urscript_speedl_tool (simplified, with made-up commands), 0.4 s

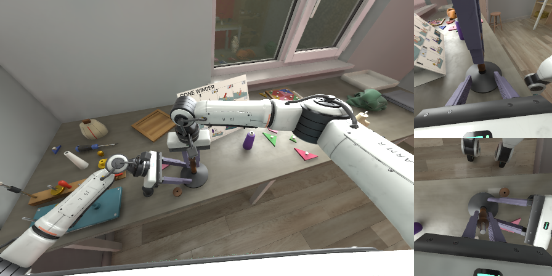R -56 477 284, 0 100 1, -100 0 -9, 26. L -86 541 277, 80 58 18, 22 0 -98, 67. Base. Camera 1352, 0 75 66, 100 0 0

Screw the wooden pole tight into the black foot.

right: speedl(in_tool([0.000, -0.001, 0.000, -0.01, -0.01, 2.04]), a=5)
right: rq_move(255)
left: speedl(in_tool([0.000, 0.000, 0.000, 0.00, 0.00, 0.00]), a=5)
left: rq_move(122)
set_base([0.000, 0.000, 0.000])
